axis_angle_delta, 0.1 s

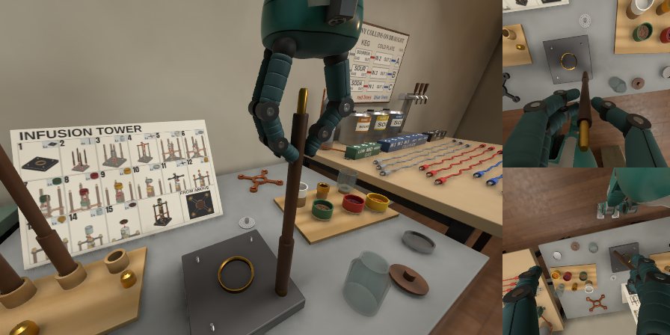R 250 -302 1164, 0 -1 -100, 0 100 -1, 126, tips 0 -75 146, 12 74 147, -12 74 147. L 359 -132 1023, 1 0 -100, -3 -100 0, 14, tips 0 16 144, 12 -17 147, -12 -13 146. Base. Head -17 23. Camera 197 -27 1074, 88 -27 -39, -29 -96 0

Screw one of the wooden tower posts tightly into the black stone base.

right position: 0.0 0.0 0.0; thumb: 0.0 0.0 0.0; index: 0.0 0.0 0.0; middle: 0.0 0.0 0.0
left position: 0.1 0.0 0.0; rotation: -0.02 0.01 1.00 28.0; gripper: 1.2; thumb: 0.0 0.0 0.0; index: 0.0 0.0 0.0; middle: 0.0 0.3 -0.1
base: 0.0 0.0 0.0
